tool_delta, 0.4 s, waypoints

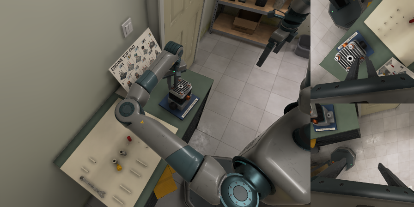R 525 661 648, 0 100 0, 79 0 62, 128. L 46 799 593, 0 100 0, -94 0 -35, 25. Base. Camera 988, -6 86 52, 100 6 0

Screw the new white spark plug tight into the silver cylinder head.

R500500500 L516527465500500484505 B500500500
